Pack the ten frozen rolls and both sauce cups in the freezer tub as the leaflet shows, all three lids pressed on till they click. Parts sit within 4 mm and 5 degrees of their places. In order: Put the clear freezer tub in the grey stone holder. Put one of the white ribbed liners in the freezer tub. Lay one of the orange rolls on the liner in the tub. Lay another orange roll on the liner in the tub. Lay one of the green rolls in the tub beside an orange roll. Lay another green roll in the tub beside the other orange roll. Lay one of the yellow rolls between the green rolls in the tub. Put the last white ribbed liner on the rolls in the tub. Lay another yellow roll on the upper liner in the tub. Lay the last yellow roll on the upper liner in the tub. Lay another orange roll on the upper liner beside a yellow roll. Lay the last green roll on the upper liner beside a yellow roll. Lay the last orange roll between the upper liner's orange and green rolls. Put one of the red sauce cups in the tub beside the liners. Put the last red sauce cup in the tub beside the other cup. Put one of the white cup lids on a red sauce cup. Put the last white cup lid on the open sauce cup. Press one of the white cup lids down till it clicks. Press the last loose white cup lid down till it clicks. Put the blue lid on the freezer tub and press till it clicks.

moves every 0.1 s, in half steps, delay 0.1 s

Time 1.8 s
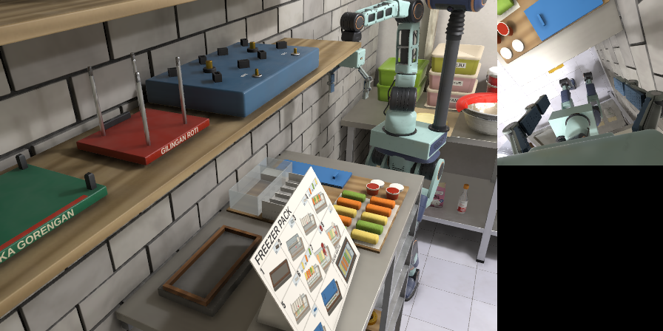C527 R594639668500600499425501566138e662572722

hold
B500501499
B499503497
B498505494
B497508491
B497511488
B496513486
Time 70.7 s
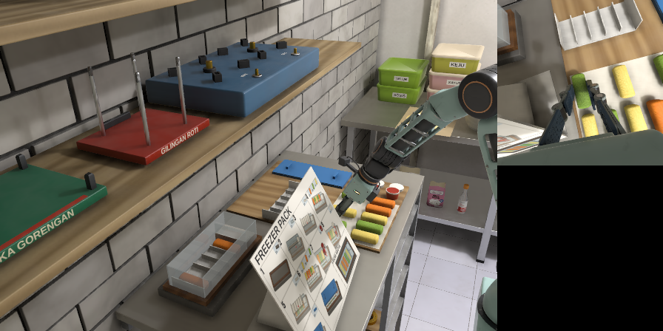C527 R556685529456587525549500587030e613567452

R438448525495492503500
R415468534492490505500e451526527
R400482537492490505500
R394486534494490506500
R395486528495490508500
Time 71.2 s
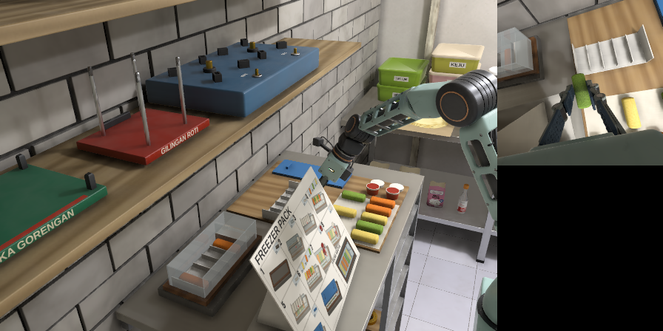C527 R536675536453587515542507590030e604572455

R395488524495492508500
R393488518495492508500
R390486510495494508500
R393482499497496507500
R395480483500496507500
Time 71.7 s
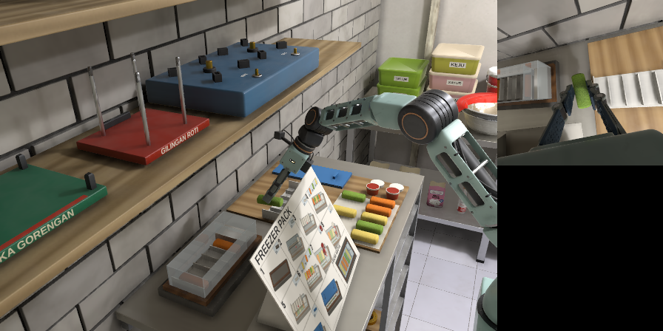C527 R507671541448585507535514593030e590585465

R404476461502500506500
R419472442503504505500
R435470423505506504500e479482440
R444474412504508502500
R452480405506508501500
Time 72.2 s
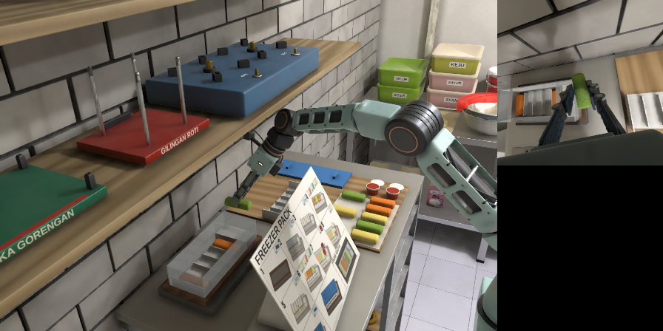C527 R484664527445583509536514592030e581588459

R455488403504508500500
R457494402504508500500
R457500402503506498500
R458502399502506496500
R457502402501508494500
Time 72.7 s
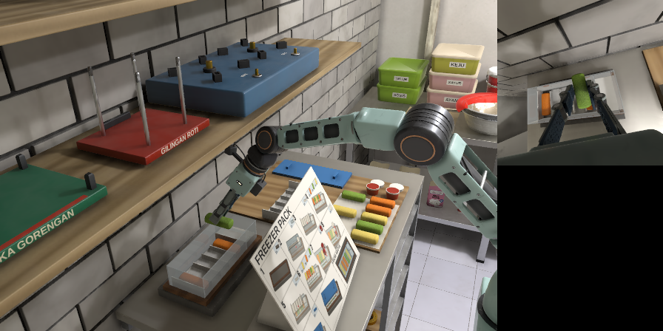C527 R472663500447583516543510590030e578583440

R457502406500508493500
R463504415500506493500e473522442
R473508434500504496500
R482508460501502497500
R492504484
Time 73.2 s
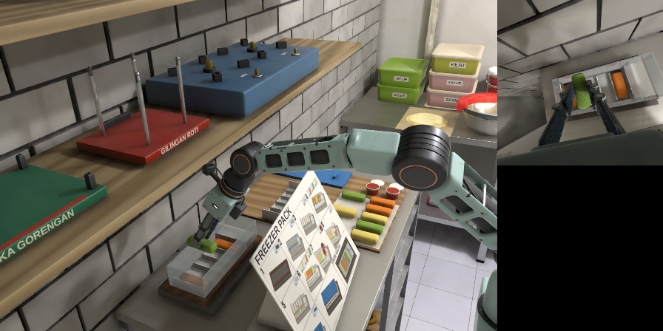C527 R463664478453586519548507587030e572587425

R497502492
hold
hold
hold
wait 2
R497514499496500500500
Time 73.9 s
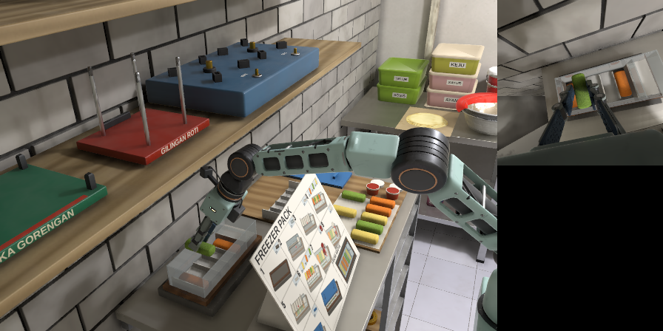C527 R462665477453586519548507587030e571588423

R496532498493500500500
R497550499493500500500
R499556498
R502558499498500501500
R502554499
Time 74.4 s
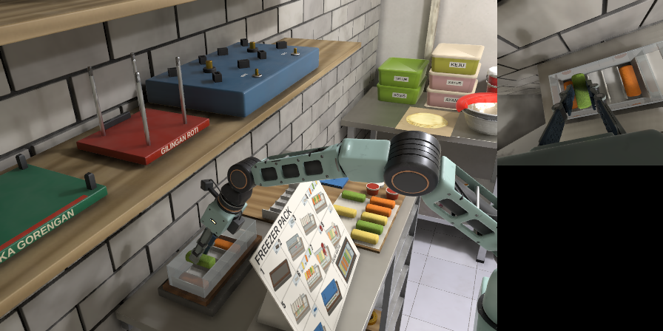C527 R462676476453587515548511587030e569591426

R501540502
R500524500
hold
R502504499
hold
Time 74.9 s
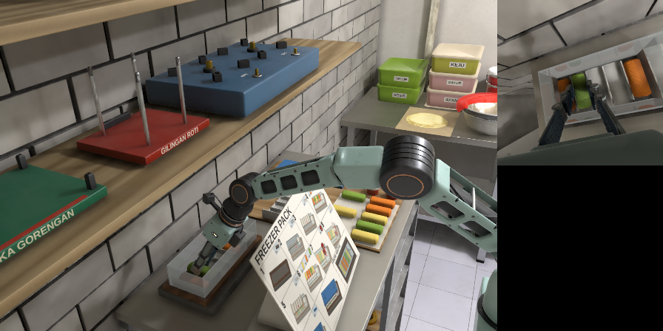C527 R462684476453587515549511587030e567593427

R500500500
R500500500500500500510
R500500500500500500504
hold
hold
hold
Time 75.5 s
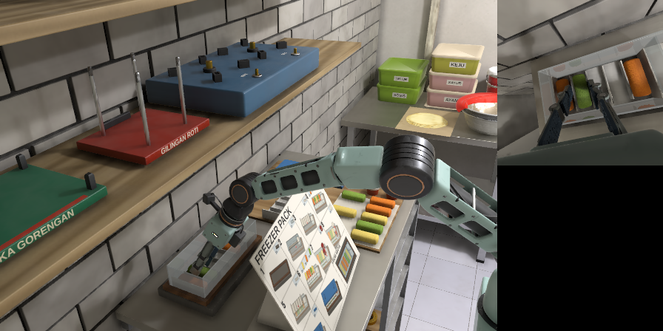C527 R462684476453587515549511587035e567593427

hold
hold
R500478500
R500456500
R500434500
R502424506
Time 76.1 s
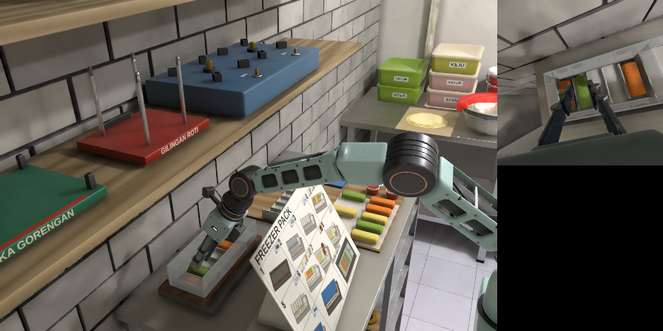C527 R462677476453587515549511587035e568592426

R512438530
R527460558501500502507e516486521
R538484583e516488533
R544494593503498501500
R545500602
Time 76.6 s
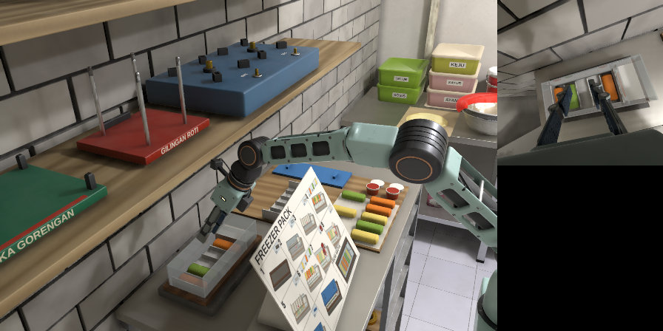C527 R468665490452586516548511587042e573587431

R547502600
R547502600
R547504600500498500500
R549510599
R549514597500498500500
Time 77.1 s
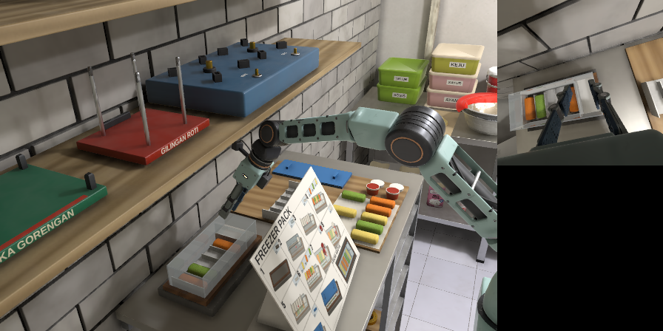C527 R481666517452586516547510588042e577586446

R555520591e508514550
R561526589502500499500e508514547
R566526579
R575526573502500499500
R587522566503500498500
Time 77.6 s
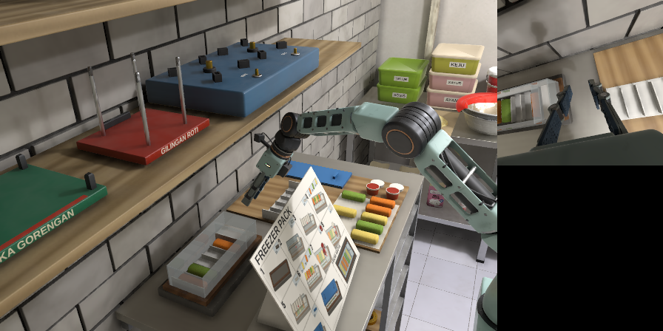C527 R497672541452586516546509588042e580589460

R594520555
R598514542
R600510539502502496500
R605510535502502496500
R603510532503502498500
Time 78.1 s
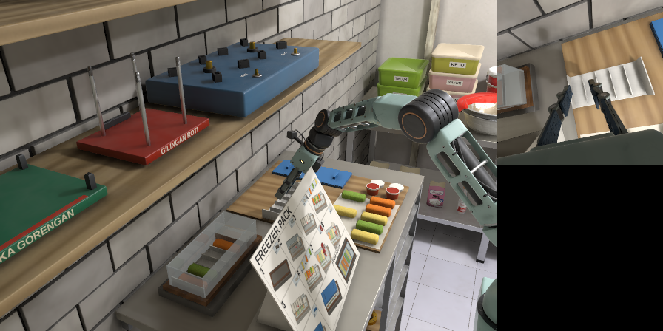C527 R523676555454587519547506588042e590585468

R606510533e537484510
R604508534501502497500
R602508535502502496500
R605510535
R604510534502502499500
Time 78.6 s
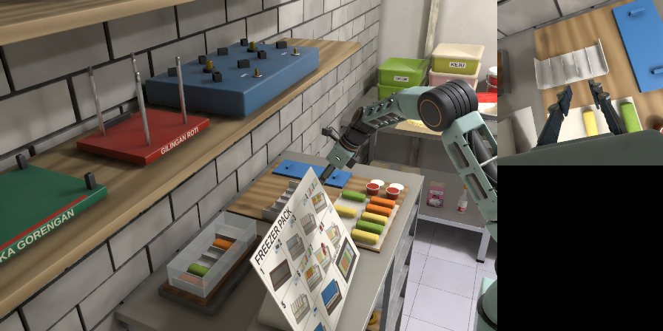C527 R552679564455587522548503588042e601581472

R604508534502502499500
R599508532503502498500
R589510529
R567510519501502497500
R542510514
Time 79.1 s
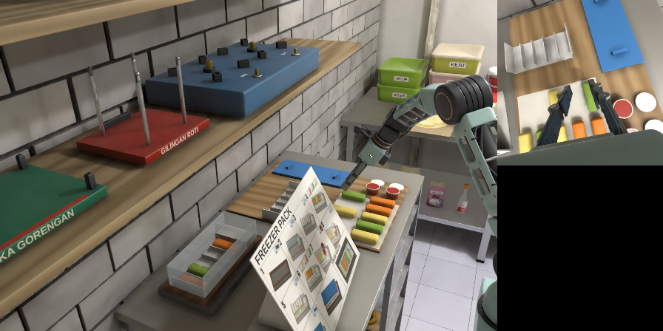C527 R578681573456586524549501587042e612581477

R520506506
R507504503
hold
hold
R500500500
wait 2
R500520500
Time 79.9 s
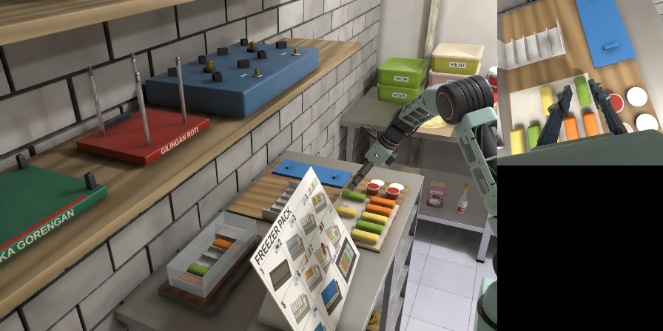C527 R582683574457587525550500587042e614581479

R500540500
R501544502500498500500
R501530502
R499518498e493506504
R500508500
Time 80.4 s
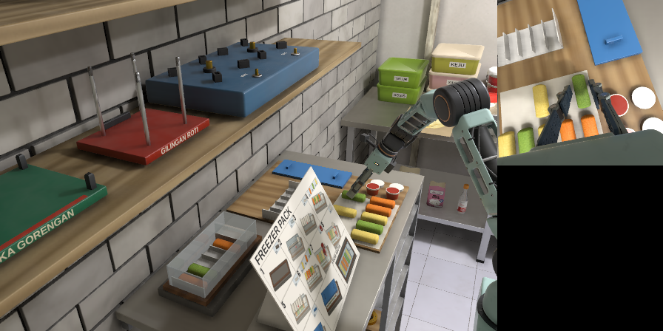C527 R582690574457587524549500587042e614584483

hold
hold
R500500500500500500460
R499500498500500500460
R500500500500500500460
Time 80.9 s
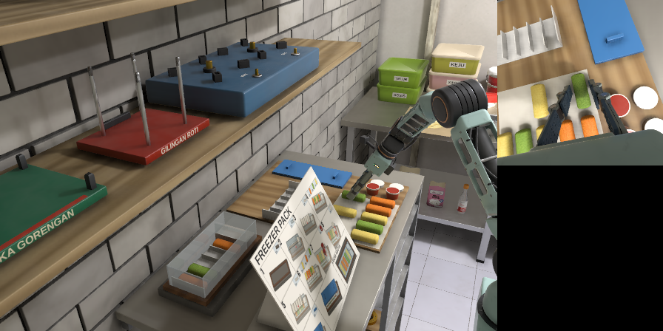C527 R582691574457587524549500587041e613585483

hold
hold
hold
hold
hold
R500478500
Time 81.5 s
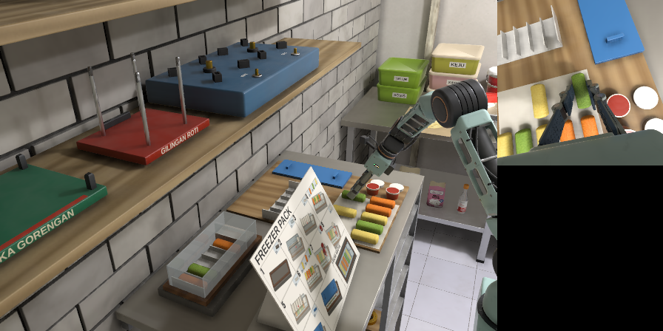C527 R582691574457587524549500587030e613585483

R497456499
R482440495
R462440489502500499500
R432452482503500501500
R407468476
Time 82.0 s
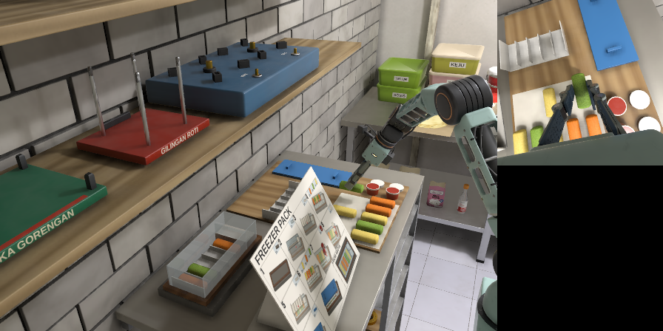C527 R578680573457587525549500587030e612580477

R396482474
R395488472503500501500
R395492469
R395494469
R396496471501498502500
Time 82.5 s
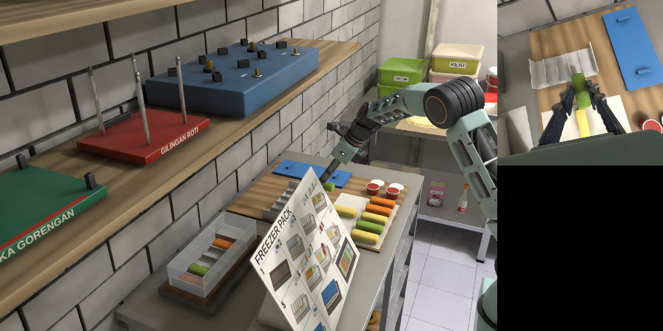C527 R551675565456586526549499587030e603579470

R392496471502498503500e452514480
R395496472504500502500
R394498470
R394496467503500501500
R397492464504498502500
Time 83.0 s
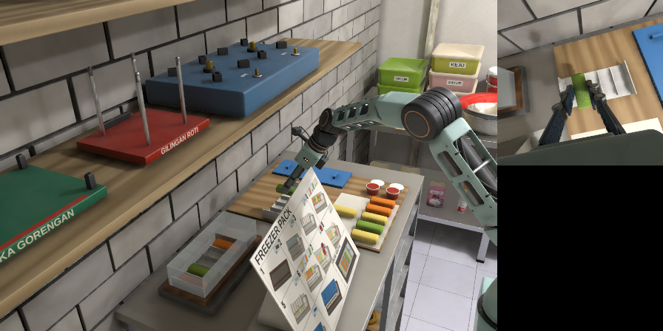C527 R522674557456586527549498587030e590584465

R402484453
R408476444
R419470435503500501500
R427466425504500502500
R437466419504502502500
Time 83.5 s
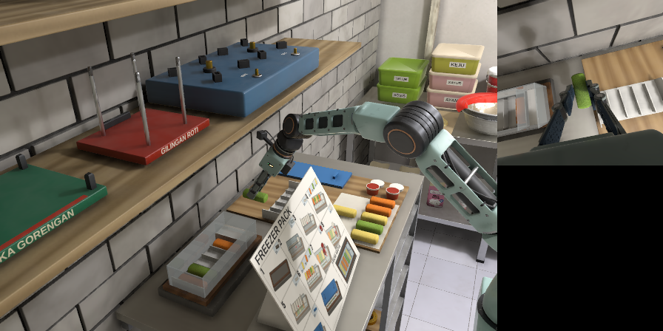C527 R496669544455585528548496588030e579588456

R443470410
R449482404503500501500e488492432
R455490403e488494429
R458494396502500499500e491496433
R462498399501500497500
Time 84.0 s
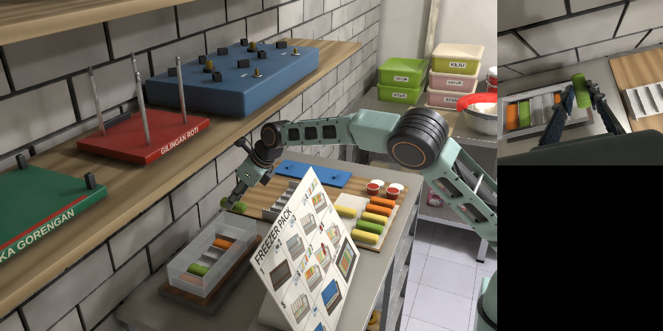C527 R481663519454583531549495587030e576585439

R462500403500500496500
R465504411497500492500
R474506433
R484510460498500497500
R494506483
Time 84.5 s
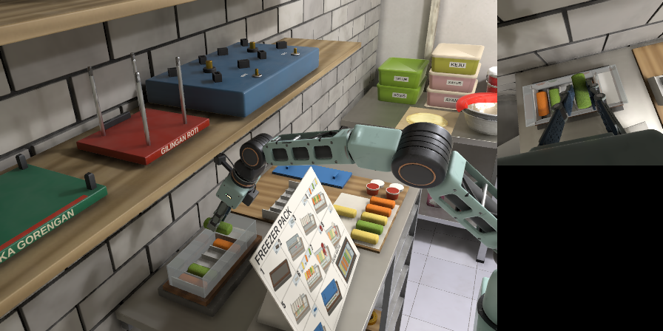C527 R472664494458586531549493587030e573587425

R497502492499498498500
hold
R500500500
hold
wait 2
R498514501504502495500
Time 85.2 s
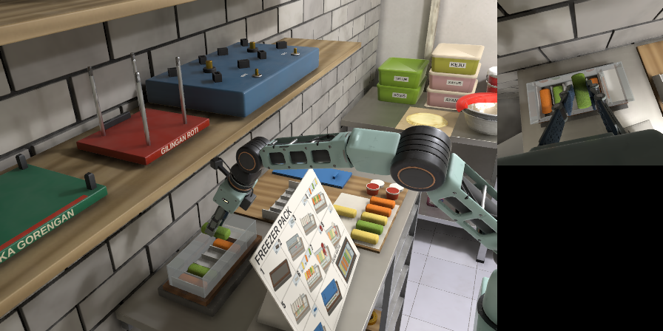C527 R471665492459586530548493587030e572588425

R498528504506502491500
R497548502507500493500
R499558503505500497500
R501562502
R500556500
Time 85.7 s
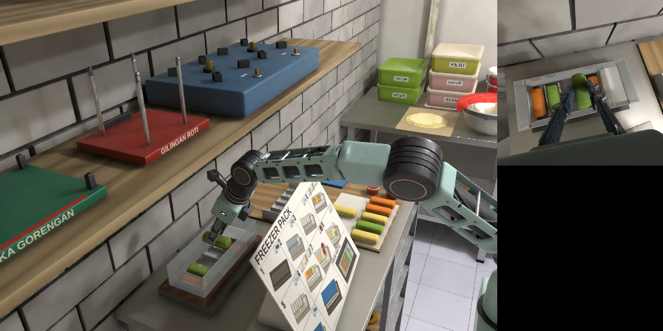C527 R471674492464587534549487586030e568593423

R500540500
R502526499
R503514501
hold
hold
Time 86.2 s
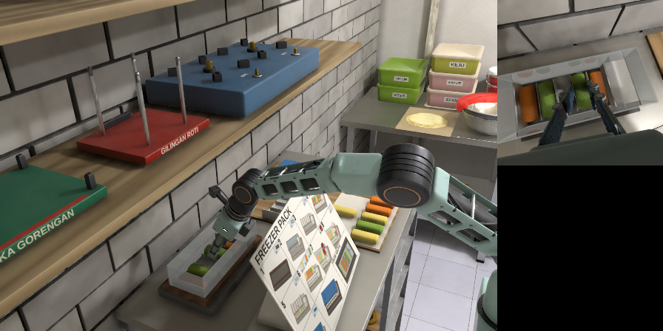C527 R471684492464587534549487586030e566595423

hold
R500502500501500497510
R500502500501500497503
R499502498500500500500
hold
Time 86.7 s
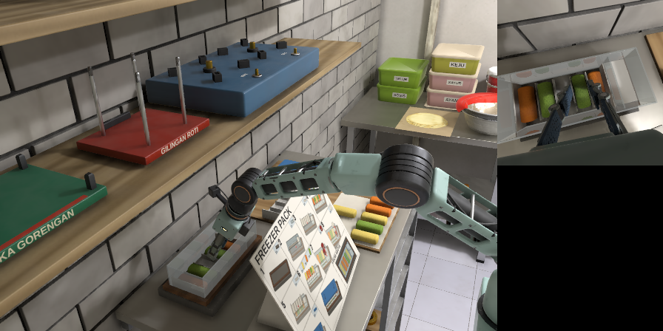C527 R471684493465587534549486586038e565596423

hold
hold
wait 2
R500480500e501498494
R500456500
R498432501
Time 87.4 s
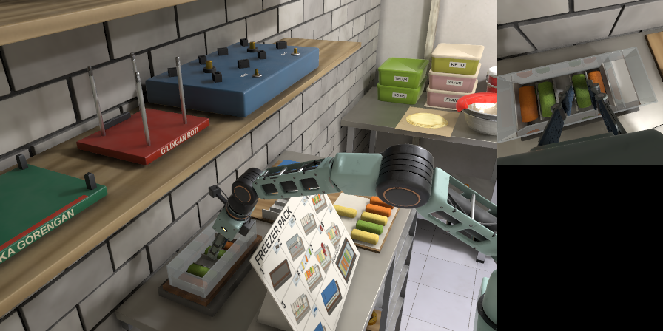C527 R471683493464587534549486586034e566595422

R503422508
R513436528498500501500
R527460554498498504508
R538482583496496505500
R544496595496496505500
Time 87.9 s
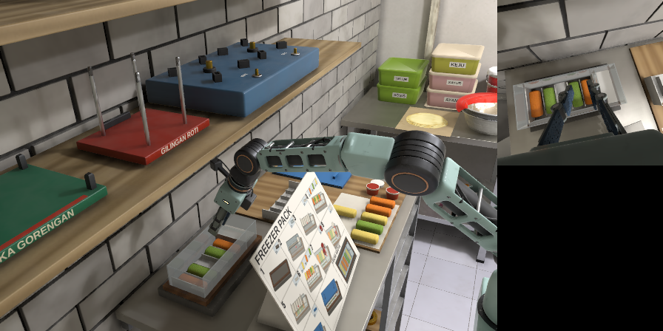C527 R474666498463587533548488587035e571589426

R546502603495498503500
R547506600495498503500e511500566
R547512598495496503500e511504566
R551522596494496502500
R555530591494496502500
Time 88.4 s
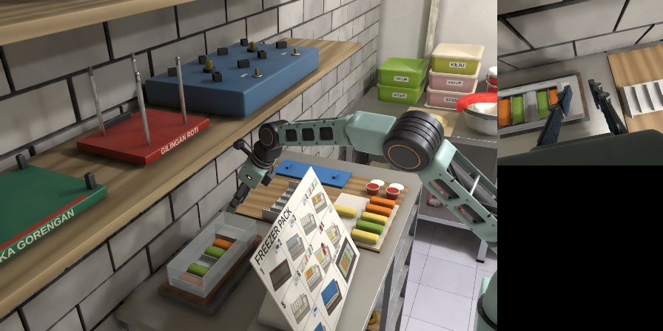C527 R486667525459587528546493589042e575588444

R562538584495498503500
R577540570497498502500
R589534555496500500500
R598522535
R606516525498502501500e548466512
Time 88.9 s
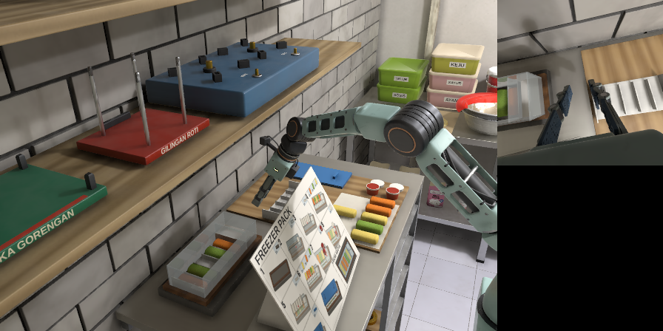C527 R505676546457587523544498590042e582588461

R610510513e552464503
R611508508498502501500e555464501
R612508505498504501500
R610508506
R612508505499504498500
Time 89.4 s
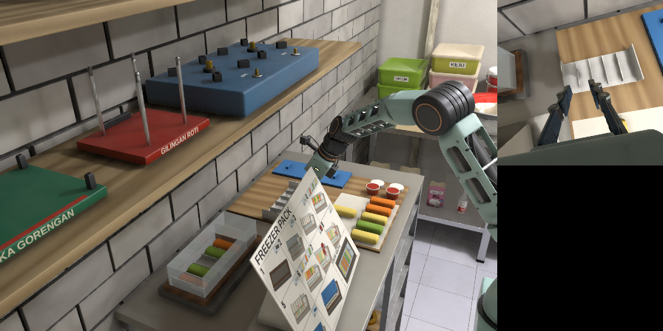C527 R534679550456586523546499589042e597578462

R609506504
R604508503497504499500
R595510504
R572510502
R544510503500502500500
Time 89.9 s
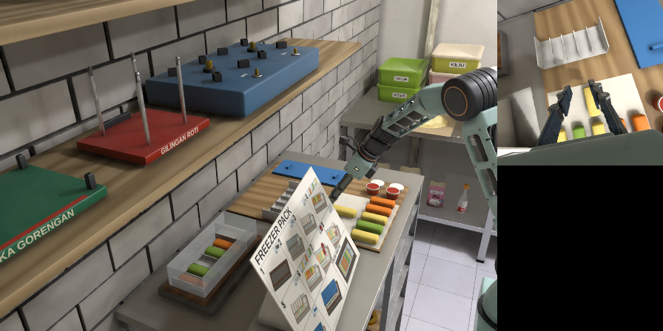C527 R563681551456586524549500587042e610572463

R522508501
R509504499
hold
hold
hold
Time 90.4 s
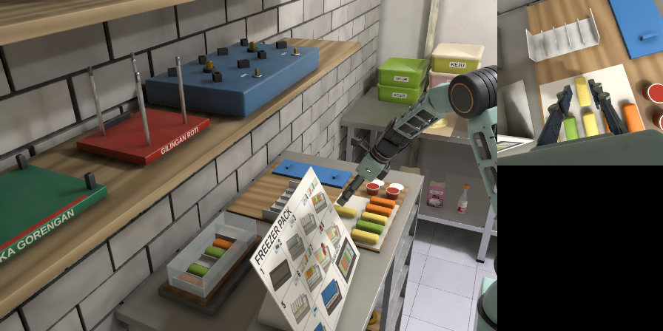C527 R569682551456586525549500587042e613572464

hold
hold
R499512503
R499524503
R500532500
R502532499
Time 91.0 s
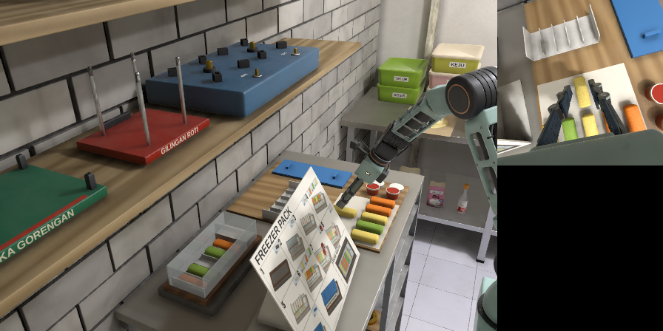C527 R569686552456587525549500587042e612573465

R500528500
R499520498
R500510500
hold
hold
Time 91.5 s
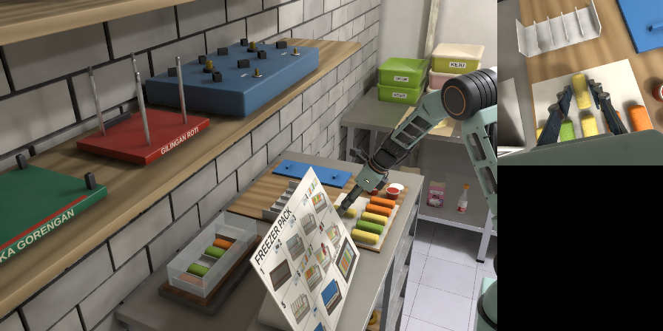C527 R569691551456586525549500587042e612575468

R500500500499500498460
R500500500499500498460
R500500500500500500460
hold
hold
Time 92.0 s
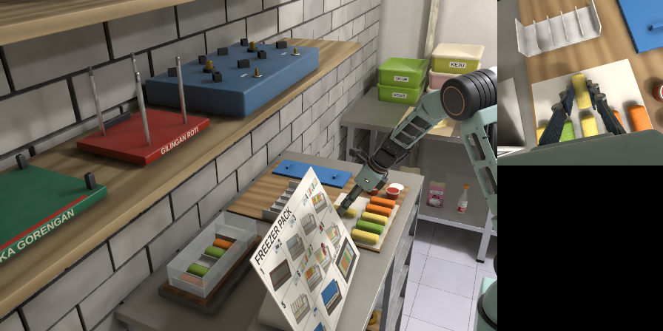C527 R569691551457587524549500587031e612575468

hold
hold
hold
R500480500
R497458499
R478442499e492486469
